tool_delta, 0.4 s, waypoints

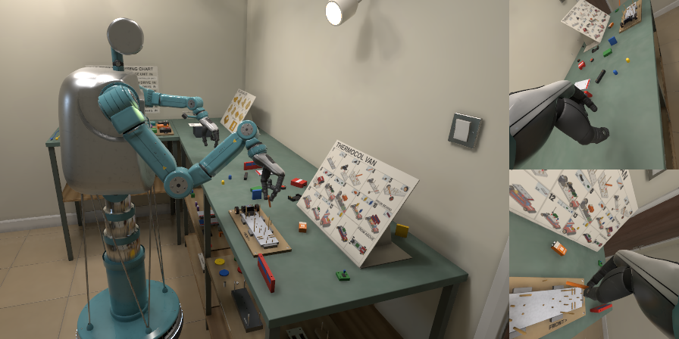R 65 464 1001, -13 95 -30, 91 0 -41, 0, tips 15 38 125, 17 55 126, 6 43 68. L -204 489 1653, 0 100 0, -89 0 45, 24, tips 15 -19 124, 15 -74 126, 6 -44 74. Base. Camera 600, 1 35 94, 100 -4 0

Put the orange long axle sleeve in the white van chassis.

R462503524505543537501t501507498i501494498m500500500 L500500500500500500501t500500500i500500500m500501500
